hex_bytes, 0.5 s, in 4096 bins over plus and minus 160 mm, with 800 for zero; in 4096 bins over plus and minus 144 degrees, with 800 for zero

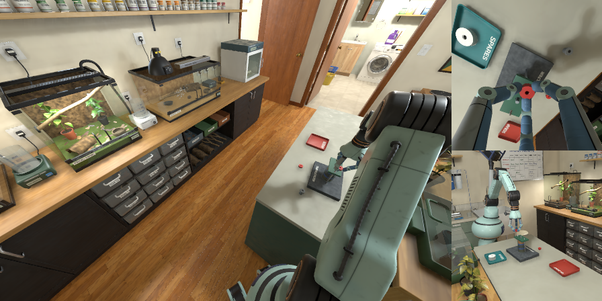R 553 559 470, 0 100 0, -80 0 61, 19, tips 0 -17 146, 17 8 146, -15 8 145. Base. Camera 739, 0 69 72, 100 0 0

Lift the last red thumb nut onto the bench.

BA465DB73800801965F788008008008008008007FA7ED80D800800800
